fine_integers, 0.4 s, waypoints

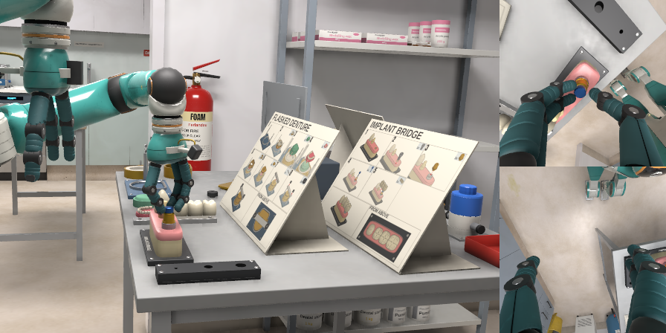R 323 -184 256, 0 0 -100, 0 100 0, 126, tips 0 -75 146, 12 74 147, -12 74 147. L 465 151 111, 2 3 -100, -68 -73 -4, 18, tips 0 18 145, 12 -17 146, -12 -18 147. Base. Camera 527 -964 398, 9 98 -18, 100 -8 5
32287,-18436,25618,0,31401,-8,12610,0,-7489,14558,1152,7363,14674,-1151,7364,14674,46534,15117,11070,-28867,11365,-157,1840,0,1808,14501,1152,-1715,14607,-1152,-1769,14663,0,0,0

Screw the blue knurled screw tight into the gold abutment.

32314,-18442,25610,0,31401,-1,12610,0,-7487,14559,1152,7360,14675,-1151,7361,14675,46854,14967,11027,-30790,-1762,64,1894,0,1831,14500,1151,-1802,14607,-1152,-1686,14647,-45,15,4
